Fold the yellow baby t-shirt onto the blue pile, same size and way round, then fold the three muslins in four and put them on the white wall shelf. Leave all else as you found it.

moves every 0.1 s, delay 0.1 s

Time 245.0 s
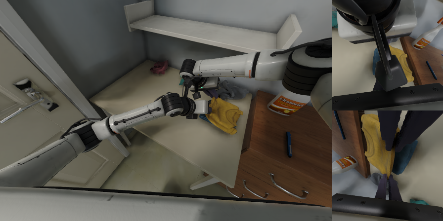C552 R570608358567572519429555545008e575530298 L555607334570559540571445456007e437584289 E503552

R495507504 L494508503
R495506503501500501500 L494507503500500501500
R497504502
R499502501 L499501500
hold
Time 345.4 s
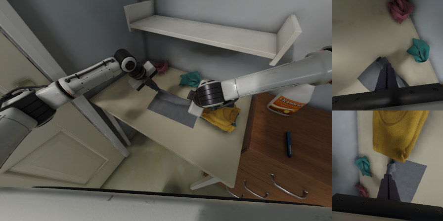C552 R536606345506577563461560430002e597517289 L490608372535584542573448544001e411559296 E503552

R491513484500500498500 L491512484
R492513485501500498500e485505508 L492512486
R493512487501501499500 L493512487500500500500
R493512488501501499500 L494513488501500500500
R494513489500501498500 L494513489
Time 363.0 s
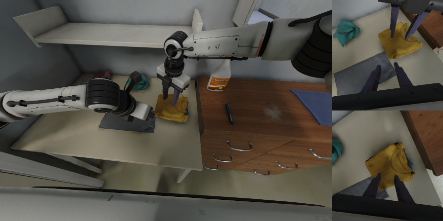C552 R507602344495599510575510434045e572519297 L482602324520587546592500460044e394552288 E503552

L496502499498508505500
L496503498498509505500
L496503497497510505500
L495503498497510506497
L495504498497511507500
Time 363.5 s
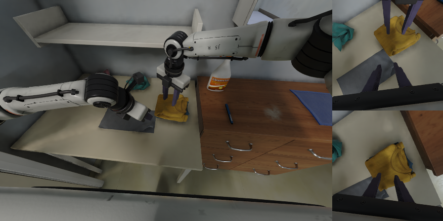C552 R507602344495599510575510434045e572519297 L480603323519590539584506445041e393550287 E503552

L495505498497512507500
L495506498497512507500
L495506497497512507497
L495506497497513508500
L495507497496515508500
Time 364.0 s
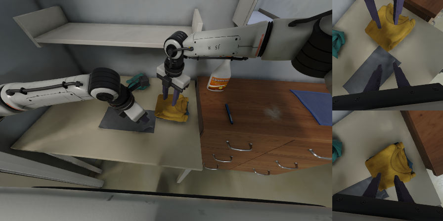C552 R507602344495599510575510434045e572519297 L477606322514594530568513428037e394548288 E503552

L495508498496515508500
L494508498496515509497
L494509497496515509500
L495509497496515508500
L496508497496515506500
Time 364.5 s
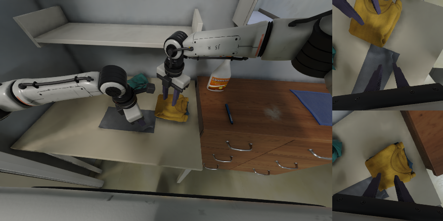C552 R507602344495599510575510434045e572519297 L474611321505598519541516410034e397547291 E503552

L497508498495515504500e501496502
L498509497495515502500
L498509497495514502497
L497510497495513502500
L498510497495513502500
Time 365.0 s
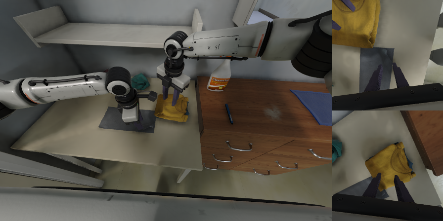C552 R507602344495599510575510434045e572519297 L472616319502600510512509401034e399546292 E503552

L498510498495512502500
L499511498495511501500
L500512499497508501500
L500512500499504501500
L500513500
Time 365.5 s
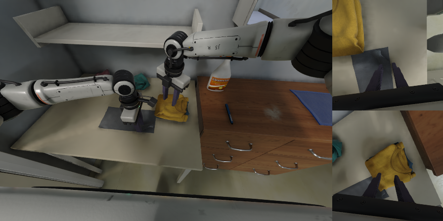C552 R507602344495599510575510434045e572519297 L472621318500600500492500400031e401549293 E503552

L499514500
L499509500
L500503500
hold
hold
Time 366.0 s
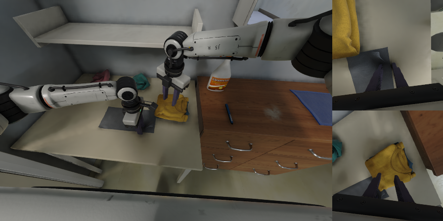C552 R507602344495599510575510434045e572519297 L471627318499600500489500401031e401551293 E503552

L500500500500500500493
hold
hold
hold
hold
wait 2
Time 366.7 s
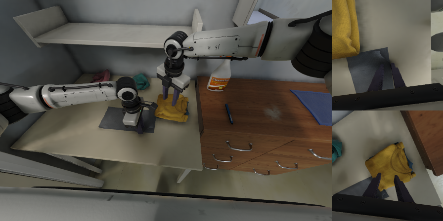C552 R507602344495599510575510434045e572519297 L471627318499600500489500401024e401551293 E503552

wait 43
L500500500500500499490
L500500500500500499490
L500500500500500500490
hold
hold
L500500500500500500497
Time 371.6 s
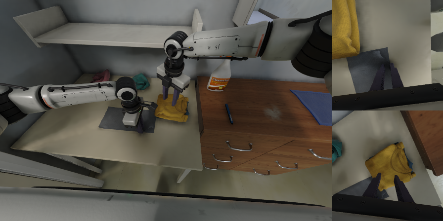C552 R507602344495599510575510434045e572519297 L472627318500600500489500401014e401551293 E503552

hold
hold
L500500500500500500494
L500500500500500500494
hold
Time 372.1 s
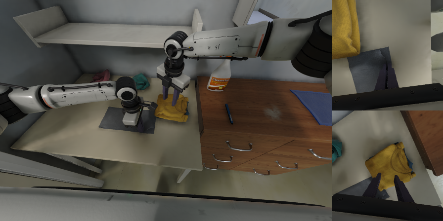C552 R507602344495599510575510434045e572519297 L472627318500600500489500401001e401551293 E503552

hold
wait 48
L499496501
L499491503
L499488504
L498487504
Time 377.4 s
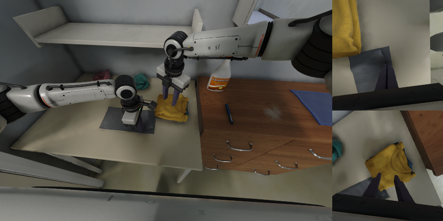C552 R507602344495599510575510434045e572519297 L471626318500600500489500401001e401550293 E503552

L496484505
L495483507
L496486508
L498492510
L500502513
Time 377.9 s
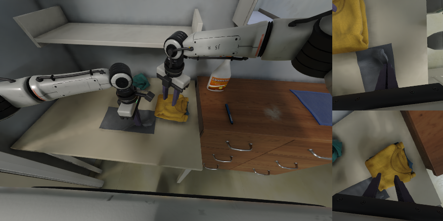C552 R507602344495599510575510434045e572519297 L469617322500600500489500401001e400547293 E503552

L502510515
L502513514
L502512513
L502510512
L502509510
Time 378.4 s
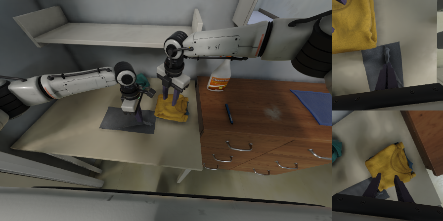C552 R507602344495599510575510434045e572519297 L470621328500600500489500401001e403549295 E503552

L502509509
L502508507e505499503
L501505504e503498502
hold
hold
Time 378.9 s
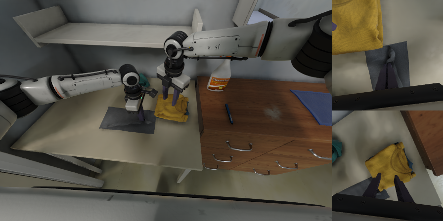C552 R507602344495599510575510434045e572519297 L471625333500600500489500401001e406549296 E503552

hold
hold
hold
L499495498500500498500
L499489495499501495500
L498484494499500493500
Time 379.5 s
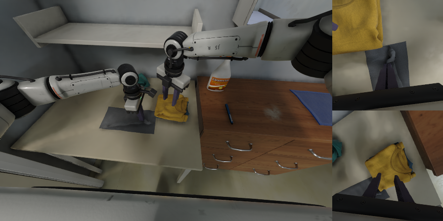C552 R507602344495599510575510434045e572519297 L471624333502600500489500401001e405549296 E503552

L497483493499500492500
L496483493499500491500
L497483493499500490500
L497484494499500491500
L497488495499500493500
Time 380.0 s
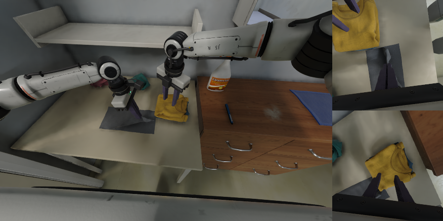C552 R507602344495599510575510434045e572519297 L469614329519598498489501401001e395548289 E503552

L498494497499500496500
hold
L500500500
hold
hold
L501503497
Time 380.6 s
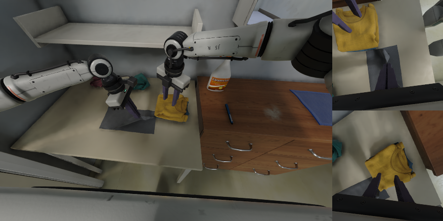C552 R507602344495599510575510434045e572519297 L468612328524597497489500401001e391547286 E503552

L502505494
L501507493
L501508494
L502509493
L503510492
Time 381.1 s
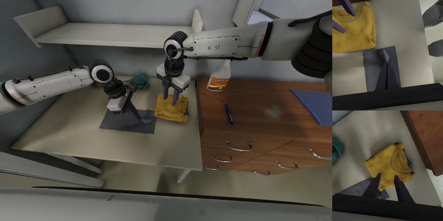C552 R507602344495599510575510434045e572519297 L469615325524597498489500401001e391548285 E503552

L503512492
L503514492
L502514494
L501512498
L500508506
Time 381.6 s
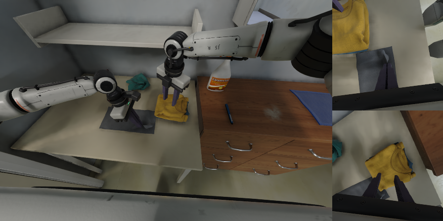C552 R507602344495599510575510434045e572519297 L470622321524597497489500401001e390551284 E503552

L499505513
L498504515
L498503513
L498502511500500500500
L498502511
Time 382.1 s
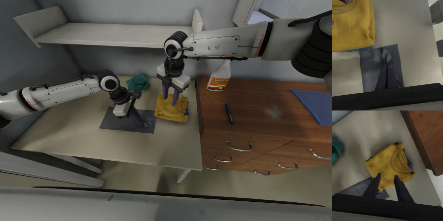C552 R507602344495599510575510434045e572519297 L470625327524597497489500401001e393553286 E503552

L498502510e503496504
L499502509e502496503
Le502499502
L500500501
hold
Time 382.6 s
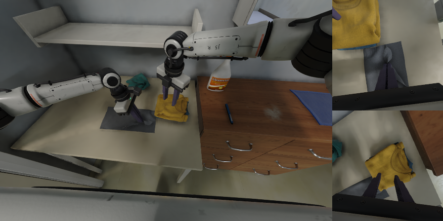C552 R507602344495599510575510434045e572519297 L469626332524597497489500401001e394552287 E503552

hold
L501500497502500501500
L502499494503500501500
L503499493504500502500
L503500492505500503500
L503500490506500503500
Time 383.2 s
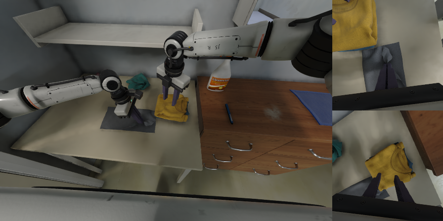C552 R507602344495599510575510434045e572519297 L470626329522598501489504401001e393552287 E503552

L502500489506499503500
L502500489506499503500
L503499490507500503500
L503499490507500502500
L503500491506499502500
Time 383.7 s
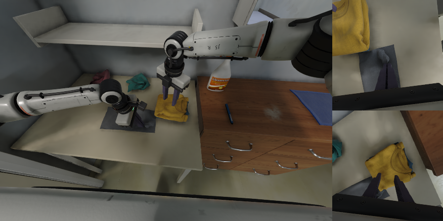C552 R507602344495599510575510434045e572519297 L472625323516598515489517402001e392552285 E503552

L502500492505499502500
L502500493504500502500
hold
hold
L500500500500500500500
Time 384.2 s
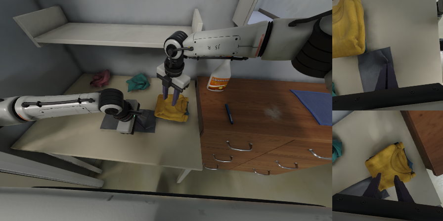C552 R507602344495599510575510434045e572519297 L472625320513597523489524404001e392552285 E503552

hold
hold
L499497501496500499500
L499494502493500499500
L499492503492500498500
L499491503491501498500
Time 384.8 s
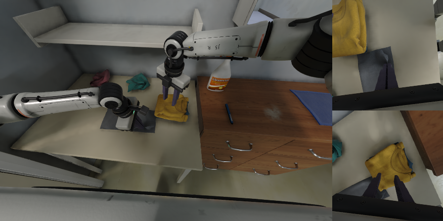C552 R507602344495599510575510434045e572519297 L472623320514598516490517402001e392551285 E503552

L498490504490501498500
L498489505489500498500
L498487506489500498500
L498487506488500498500
L500494501488500499500
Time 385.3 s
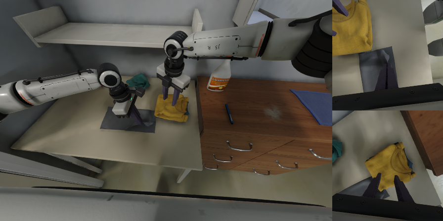C552 R507602344495599510575510434045e572519297 L471617323518598496489498401001e394549288 E503552

L502501497489500499500
L502509493491500500500
L502515491493500501500
L502516492
L501513497499500500500
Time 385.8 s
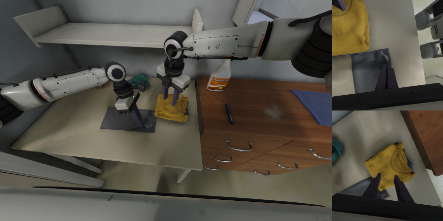C552 R507602344495599510575510434045e572519297 L472621320519596478489480403001e399551291 E503552

L500509504
L499507510e505498504
L498505512e505498504
L498503511
L499503509
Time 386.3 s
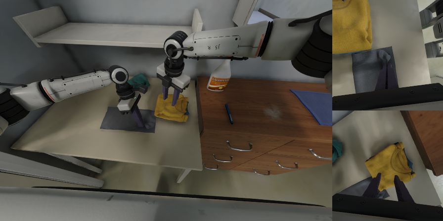C552 R507602344495599510575510434045e572519297 L472625324519596477489479403001e401552292 E503552

L499503508
L499502505
hold
hold
L500500500500500500508
L500500500500499501514
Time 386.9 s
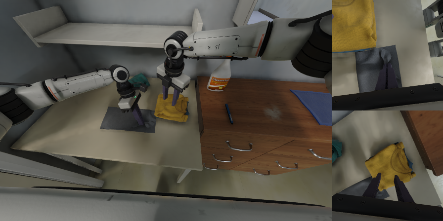C552 R507602344495599510575510434045e572519297 L471626327519596478489479403001e402553293 E503552

L500499500
L500499500500500500500
L500498500
L500496500
L500493501
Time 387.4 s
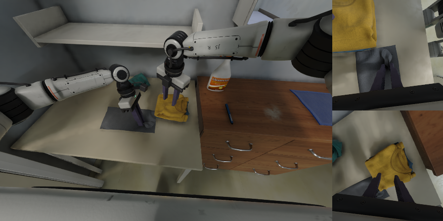C552 R507602344495599510575510434045e572519297 L471625327518596478490479403015e402552293 E503552

L499491501
L499494500
hold
hold
hold
R502500501 L499496499501496501500
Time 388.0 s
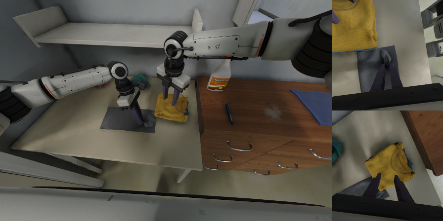C552 R507602344495599510575510434045e572519297 L471622327518596478490479403015e402551293 E503552

R504500503 L497493499503492501503
R506500503 L496492499504491501500
R506500503 L495492499504490502505
R506500504 L495492499504490502500
R506500504 L495492499505489502505
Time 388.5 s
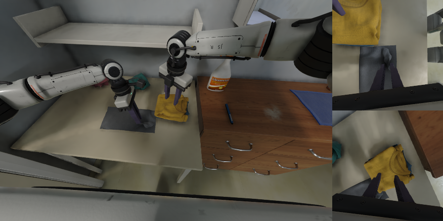C552 R510602346495599510575510434045e574519297 L469618326518597487506486401020e397549290 E503552

R506500503 L495491499505488502500
R506500503 L494491499505488502503
R505500504 L494492499505487502500
R505500504 L493492498505486502500
R505500503 L493493498505485500500e488493490
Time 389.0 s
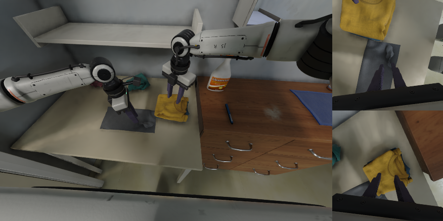C552 R513602348495599510575510434045e575520297 L466614325516599501530496405025e391547286 E503552

R505500502 L494494498505485498504
R505500503501501499500 L493494498505484498500
R505500503 L493494498505483497500
R505500503 L493494498505483496500
R505500503 L493494498505484496505
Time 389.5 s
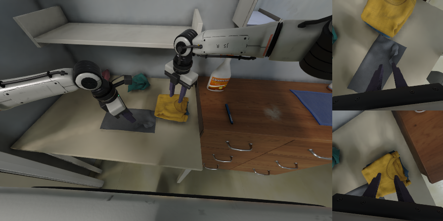C552 R516602349496599510574510434045e576520297 L462610324517597517558504419029e384545280 E503552

R505500503500500499500 L493495498505484496500
R504500503 L493495498504483496500
R503500502501501499500 L493495498504483496500
R504500502 L493495498505484496504
R504500502 L493496498505485497500
